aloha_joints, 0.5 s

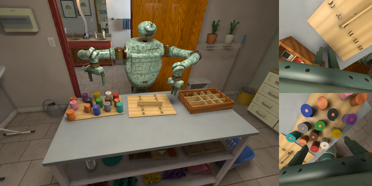R joints 98 89 -72 116 -132 133 -161, 371 -451 1032, -1 0 -100, -65 -76 1, 110. L joints 106 29 -99 93 126 -101 33, 522 123 944, 0 1 -100, -88 -47 -1, 16. Torso joints 279. Base. Camera 1300 -377 1492, -82 23 -53, 25 97 2
[1.842, 0.498, -1.723, 1.621, 2.195, -1.767, 0.583, 0.14, 1.705, 1.559, -1.251, 2.024, -2.296, 2.321, -2.809, 1.00, 0.279, 0.000, 0.000, 0.000]

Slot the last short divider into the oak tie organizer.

[1.799, 0.247, -1.663, 1.497, 2.196, -1.810, 0.361, 0.14, 1.705, 1.559, -1.251, 2.024, -2.295, 2.319, -2.809, 1.00, 0.279, 0.000, 0.000, 0.000]
